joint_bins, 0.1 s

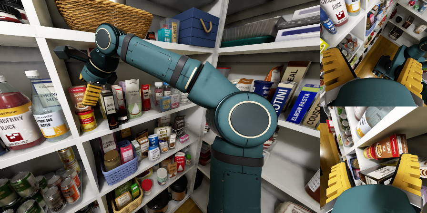R joints 10 12 51 73 -21 66 119, 527 -47 568, 54 45 -71, 81 -7 58, 78. L joints -10 -12 -18 85 25 90 110, 393 276 534, 31 -70 -64, -89 -44 5, 87. Torso joints 173. Camera 87 -52 658, 76 -52 -38, -57 -82 0

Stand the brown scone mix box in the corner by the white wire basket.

126 132 128 123 126 129 122 225 128 128 128 128 128 128 128 254 128
